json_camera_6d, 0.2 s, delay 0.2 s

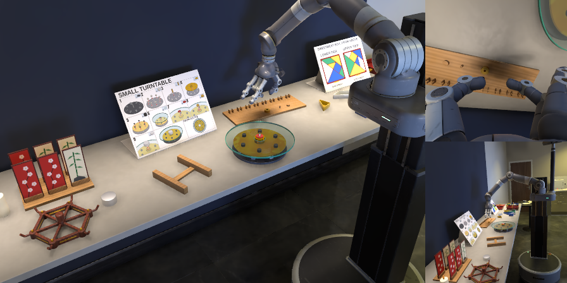R 262 -227 1959, 1 86 51, -81 30 -50, 40, tips 0 -33 158, 30 121 160, 0 30 160, -30 124 157. Base. Camera 972, -4 -85 -53
{"arm": {"position": [0.262, -0.227, 1.959], "rotation": [0.589, 0.404, -0.700, -0.808, 0.304, -0.504], "gripper": 0.040, "thumb": [0.000, -0.033, 0.158], "index": [0.030, 0.121, 0.160], "middle": [0.000, 0.030, 0.160], "ring": [-0.030, 0.124, 0.157]}, "base": [0.000, 0.000, 0.000]}

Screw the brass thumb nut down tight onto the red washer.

{"arm": {"position": [0.272, -0.195, 2.025], "rotation": [0.669, 0.371, -0.644, -0.743, 0.346, -0.572], "gripper": 0.039, "thumb": [0.000, -0.033, 0.158], "index": [0.030, 0.126, 0.156], "middle": [0.000, 0.030, 0.160], "ring": [-0.030, 0.124, 0.157]}, "base": [0.000, 0.000, 0.000]}
